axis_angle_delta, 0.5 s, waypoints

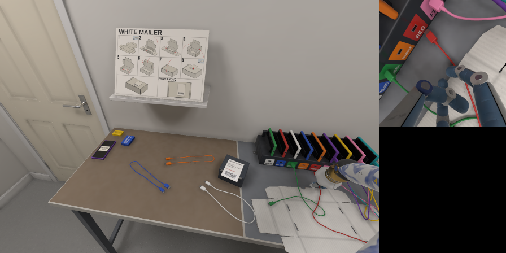R 603 -342 43, 47 -16 -87, -88 -14 -45, 23, tips 0 28 102, 13 7 146, -13 8 147. Base. Camera 26 165 722, 79 13 -60, 17 -99 0

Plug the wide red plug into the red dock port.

position: 3.0 -1.4 1.1; rotation: 0.62 -0.63 -0.47 18.3; gripper: 2.3; thumb: 0.0 0.0 0.0; index: 0.0 0.0 0.0; middle: 0.0 0.0 0.0
base: 0.0 0.0 0.0
